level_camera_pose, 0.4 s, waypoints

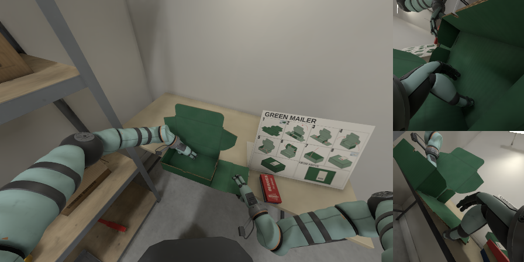R 179 583 238, -17 75 64, -18 -67 72, 62, tips 13 1 104, 18 76 105, 3 75 106. L -45 596 409, 13 95 28, -92 1 38, 60, tips 13 -3 105, 18 -76 105, 3 -76 105. Base. Head -3 39. Camera 612, 0 71 71, 100 0 0
R545646310483575564482433572062t500500500i500500500m500500500 L489649352513595528408501538060t500500500i500500500m500500500 B500500500 E500500

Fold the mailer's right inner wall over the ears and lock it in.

R543629312480577561476436573060t499503500i500499500 L489652352512595528408500539059t500498500i505498500m499500500
